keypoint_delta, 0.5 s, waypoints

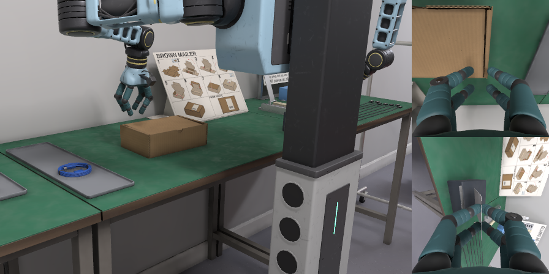R 435 266 1545, -53 62 58, -42 -78 46, 0, tips 19 -4 129, 19 7 130, -19 6 130, -19 -4 129. L -214 295 1338, -11 98 13, -74 0 -68, 22, tips 18 19 132, 19 -19 131, -19 -19 131, -19 19 131. Base. Camera 426, 1 27 96, 100 -3 0

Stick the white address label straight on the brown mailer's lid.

R500499500500499501500499500t499514492i500472482m500472481r500523484 L500500500497500497503500503t500500500i500500500m500500500r500501500 B500500500
